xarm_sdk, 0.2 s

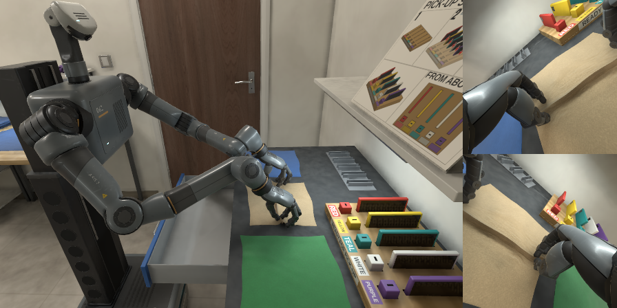R 680 -160 816, 0 0 -100, 100 -1 0, 10, tips 18 39 120, 24 53 122, 6 77 123, -14 66 121. L 687 39 817, 1 -1 -100, -100 1 -1, 33, tips 16 -20 124, 24 -56 125, 6 -83 125, -13 -56 121. Base. Camera 577 -812 1379, -6 89 -45, 100 4 -5
right.set_servo_cartesian([680.5, -159.9, 815.5, 179.9, -0.1, 89.7])
right.set_gripper_position(86)
right.move_thumb(17.8, 38.7, 119.5)
right.move_index(24.1, 53.1, 121.6)
right.move_middle(5.6, 76.8, 123.3)
right.move_ring(-14.3, 66.3, 120.7)
left.set_servo_cartesian([687.2, 38.6, 817.3, -179.3, -0.4, -90.4])
left.set_gripper_position(292)
left.move_thumb(16.2, -20.0, 124.3)
left.move_index(24.3, -55.9, 124.7)
left.move_middle(5.6, -83.1, 124.9)
left.move_ring(-13.4, -56.4, 121.2)
base.move(0.0, 0.0, 0.0)

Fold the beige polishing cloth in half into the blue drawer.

right.set_servo_cartesian([681.1, -160.1, 811.8, 180.1, -0.2, 89.7])
right.set_gripper_position(0)
right.move_thumb(19.7, 55.3, 112.1)
right.move_index(23.2, 41.9, 117.8)
right.move_middle(5.6, 67.9, 122.3)
right.move_ring(-14.3, 63.2, 120.7)
left.set_servo_cartesian([688.5, 40.5, 811.6, -179.3, -0.3, -90.3])
left.set_gripper_position(0)
left.move_thumb(19.8, -51.8, 113.7)
left.move_index(22.7, -39.0, 117.5)
left.move_middle(5.6, -72.4, 122.8)
left.move_ring(-13.5, -62.7, 121.2)
